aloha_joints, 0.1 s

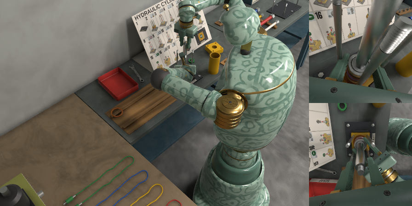R joints 115 59 -93 122 -116 116 -54, 404 -250 243, 0 0 -100, -98 20 0, 29. L joints 100 -11 -124 94 11 -35 -64, 403 -249 97, 30 -81 -50, -94 -35 0, 47. Torso joints 310. Base. Camera -11 1058 1271, 29 -62 -73, -92 -39 -4
[1.750, -0.196, -2.158, 1.646, 0.188, -0.616, -1.113, 0.43, 2.008, 1.028, -1.630, 2.130, -2.017, 2.029, -0.938, 0.27, 0.310, 0.000, 0.000, 0.000]

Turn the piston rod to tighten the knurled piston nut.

[1.749, -0.196, -2.157, 1.647, 0.186, -0.617, -1.113, 0.34, 1.958, 1.029, -1.573, 2.132, -2.051, 2.066, -0.464, 0.27, 0.310, 0.000, 0.000, 0.000]
